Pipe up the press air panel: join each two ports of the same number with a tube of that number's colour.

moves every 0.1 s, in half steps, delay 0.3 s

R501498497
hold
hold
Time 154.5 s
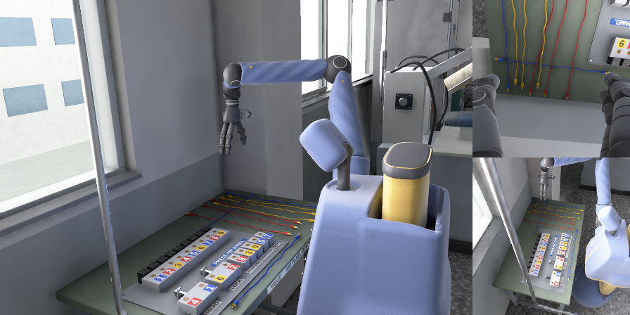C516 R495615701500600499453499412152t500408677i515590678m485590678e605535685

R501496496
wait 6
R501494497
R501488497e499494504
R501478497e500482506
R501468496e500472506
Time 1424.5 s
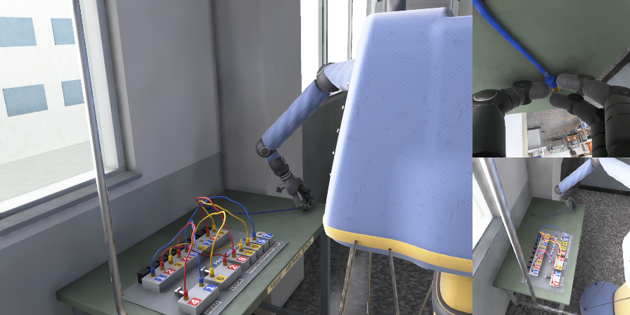C516 R576694705554584502533476592002t500488659i515516660m485507660e597541671

R501500496t500518488i500479490
Rm500490494
Ri500478490m500489494
hold
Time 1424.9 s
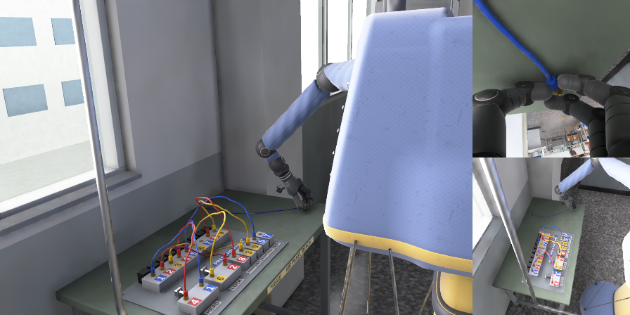C516 R576695705554584502533476592000t500491656i515516659m485501655e597542671

hold
hold
hold
hold
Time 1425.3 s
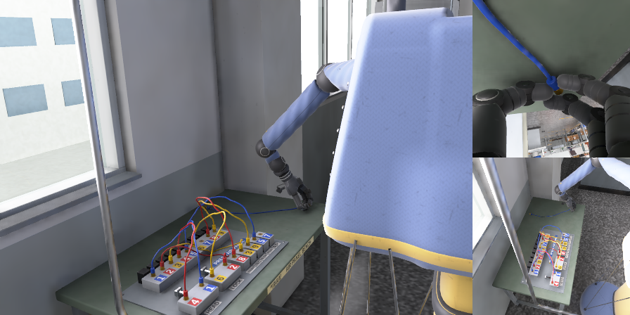C516 R576695705554584502533476592000t500491657i515516659m485500656e597542671

R501484496501498502500t500516489i500480490m500491494
R499466496501498504500t500515490i500481491m500492495
R492438496506500513500t500513491i500483491m500494496
R484412497513500523500t500510494i500485493m500497498
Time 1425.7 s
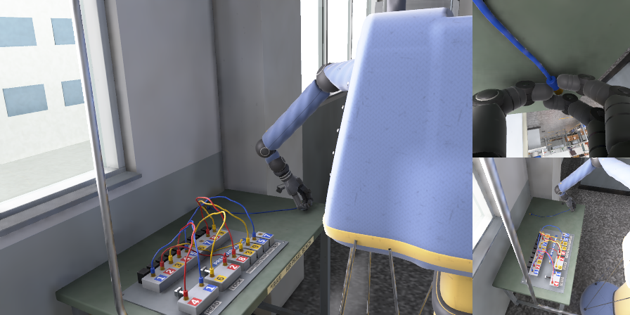C516 R576694705554584503532476592000t500491657i515516660m485500656e598541672

R476396497519500528500t500507496i500488495m500499499
R462388499522500529500t500508495i500487494m500498498
R444390501523502526500t500510493i500486492m500496497
R432396504524502524500t500511493i500485492m500495497
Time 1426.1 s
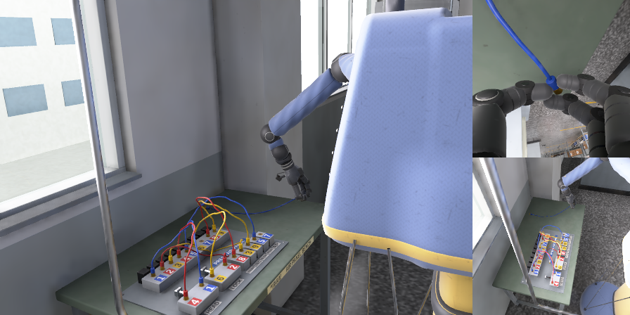C516 R572676706540591512535473589000t500490658i515516660m485501657e620529673

R422396505525500521500t500511492i500484491m500495496
R420396506525500519500e511468496
R420396506527500519500t500511493e499466498
R418396507527498519500m500495497
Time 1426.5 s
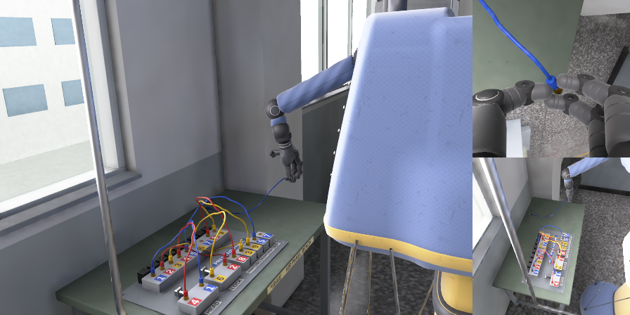C516 R557653708522593529542464584000t500490658i515516660m485501657e635523671

R420402506524496518500
R416404507519496515500e473472502
R413406508514496512500e461464502
R407408510510496512500t500509494i500486492m500496497e452464500
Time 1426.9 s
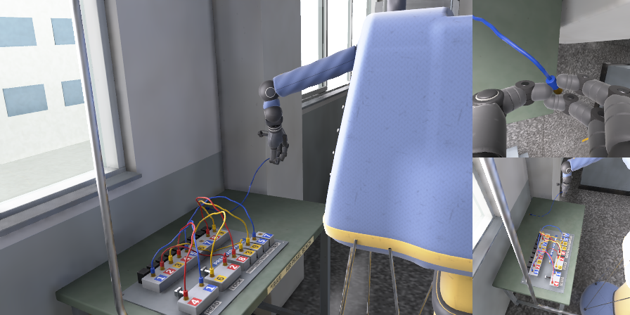C516 R539630710508588546547455576000t500491658i515516660m485501657e634517670

R404414509505496509500t500507496i500487494m500498499e448468500
R400416508498494507500t500504498i500490495m500501500e437464499
R396422509489494504500t500503498i500491495e424462498
R394430510482496502500t500503498m500501500e412464494
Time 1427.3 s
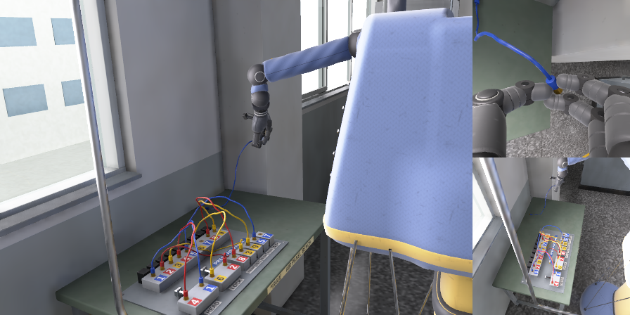C516 R519611713499585553548454575000t500490658i515516660m485501657e624508670

R392436510477496499500e396466490
R392440510474494498500e384466484
R398444509474494496500e374452472
R409448510475494495500e374458466
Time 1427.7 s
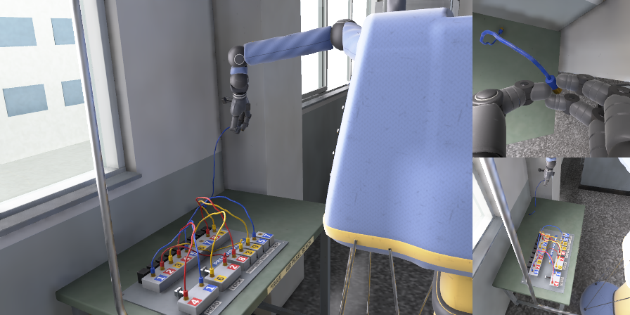C516 R494596715497591541546465582000t500489658i515515660m485502657e603499669

R433456506482496497500t500505498i500490495m500499500e401470470
R458472500489498499500t500504498i500491495e427478474
R483486499e460490485
R497492499
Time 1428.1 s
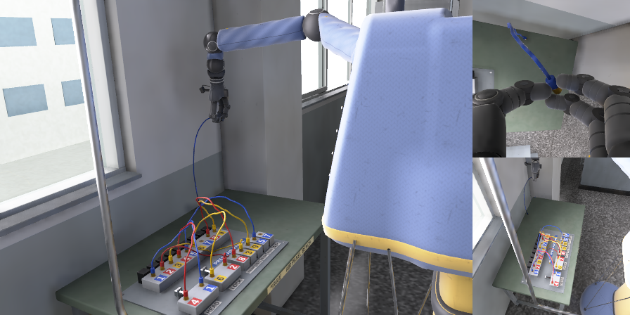C516 R474586717500597522541480589000t500489658i515515660m485502657e578489662

R503494497501500502500
hold
hold
hold
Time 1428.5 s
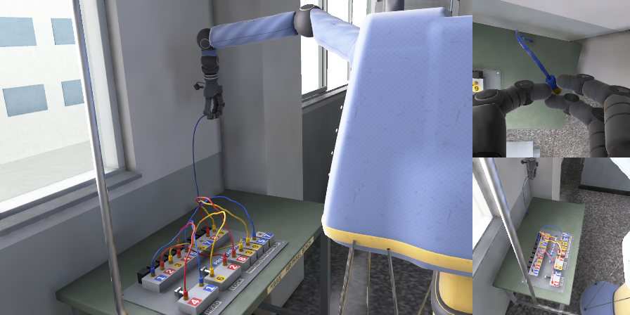C516 R472584717499598520541482589000t500489658i515515660m485502657e575486660

hold
R505498494
hold
hold
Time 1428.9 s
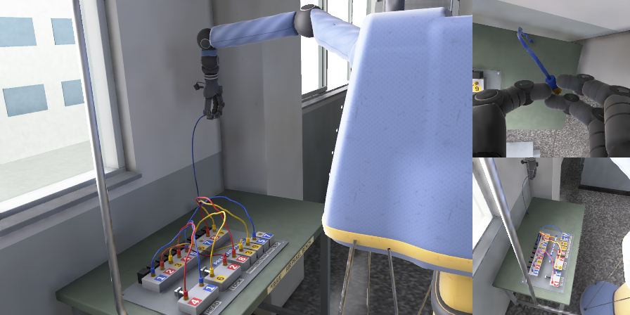C516 R471584717499598520541482589000t500489658i515515660m485502657e574486660

hold
hold
hold
hold
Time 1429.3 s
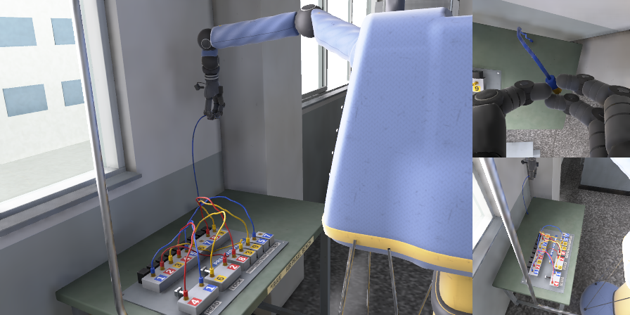C516 R472585717499598520541482589000t500489658i515515660m485502657e575486661

hold
R501488496
R501482496
R500474494503500503500
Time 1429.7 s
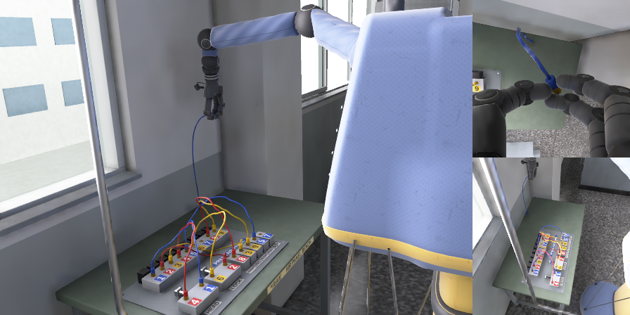C516 R472585717499598520541482589000t500489658i515515660m485502657e575486661

R499468490
R495464485503498503500e500480492
R491462478504496505500e498468488
R486460469502496506500e499474490
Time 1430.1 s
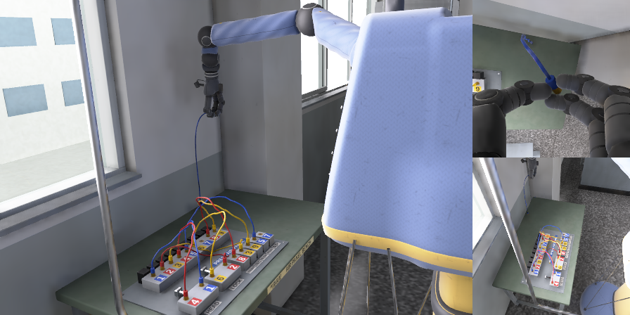C516 R472580717498598522541481589000t500489658i515515660m485502657e577484660

R481462460501496504500
R476464451501496504500
R471462442499494504500
R468464432499492503500
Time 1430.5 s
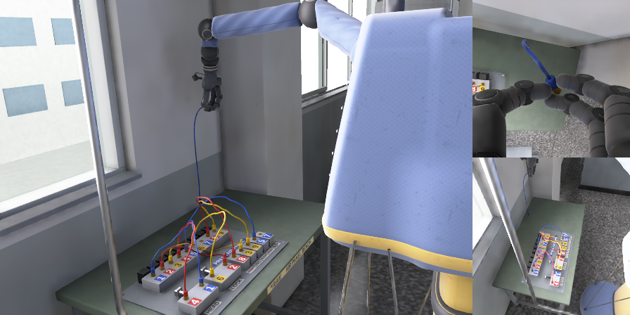C516 R468572711494597524539481590000t500489658i515515660m485502657e578477658

R464464423499490503500
R456466413499490503500
R452470406497490503500i500490494e467468475
R446478395496488501500t500503499e456458466
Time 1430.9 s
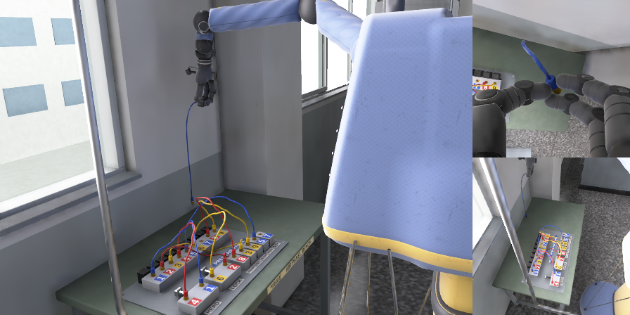C516 R461565697490597523534482592000t500489658i515515660m485502657e577473656

R444484386494488500500t500505498i500489493m500499499e448472468
R441492384493488498500t500504498
R439498383493486498500t500505497i500488493
R440500382493486498500t500504499i500490494
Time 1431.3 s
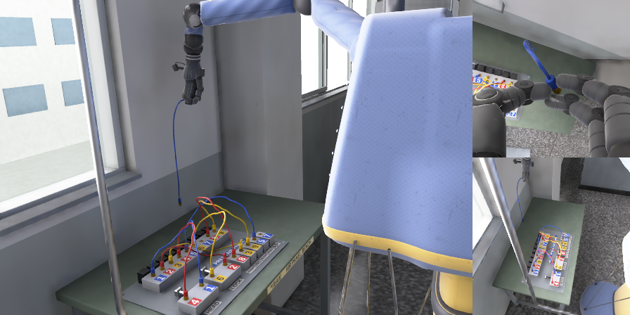C516 R449561674488597520527484595000t500489659i515515660m485502657e569465649

R440500380492486496500
R439498377492486496500t500503499m500501500e424496459
R439498377493486498500e427474441
R439498379493486498500t500505497i500489493m500499499e428476437
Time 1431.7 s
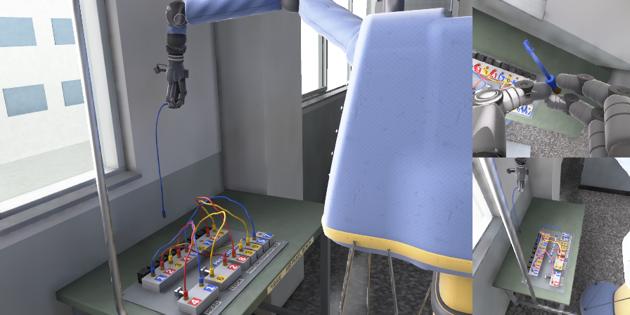C516 R435561648489598514516488598000t500489659i515515660m485502657e554464642

R439496379492486496500t500506497i500488493m500497499
R438498381492486496500t500508496i500487492m500496498
R439500383493488498500t500507497m500497499
R443506390495488497500t500504498i500489493m500500499
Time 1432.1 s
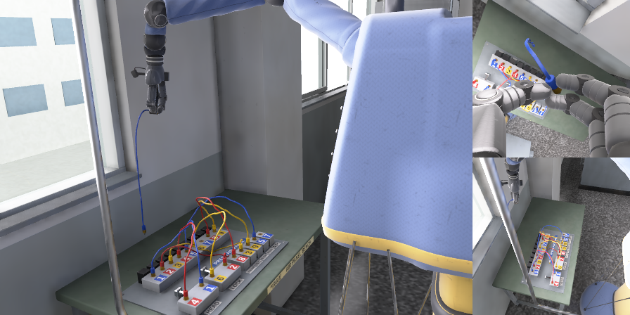C516 R421562621491599508505492600000t500489658i515515660m485502657e538459628

R445510391495486497500m500501500
R450520398495488497500t500503499i500490494
R455530409496490499500i500489493
R461534422496492499500m500499500
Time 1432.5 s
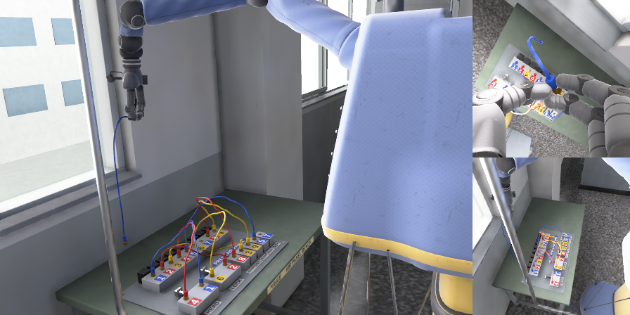C516 R408564596493600503495497600000t500489659i515515660m485502657e522460615

R468538430496492499500t500504498
R473538441496492499500t500503499i500490494
R476538451496494501500
R481538458496494501500
